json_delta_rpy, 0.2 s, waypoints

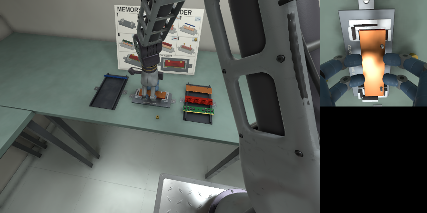R 708 319 25, 0 -1 -100, 100 0 0, 29, tips 18 -24 130, 18 22 130, -18 22 130, -18 -22 130. Camera 272 203 546, 58 10 -81, 17 -98 0

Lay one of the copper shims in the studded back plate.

{"arm": {"position": {"x": 0.0, "y": 0.0, "z": -2.7}, "grip": 0.11, "thumb": {"thumb_x": 0.0, "thumb_y": 2.0, "thumb_z": -1.0}, "index": {"index_x": 0.0, "index_y": -3.8, "index_z": -1.3}, "middle": {"middle_x": 0.0, "middle_y": -4.4, "middle_z": -2.0}, "ring": {"ring_x": 0.0, "ring_y": 5.2, "ring_z": -2.5}}}
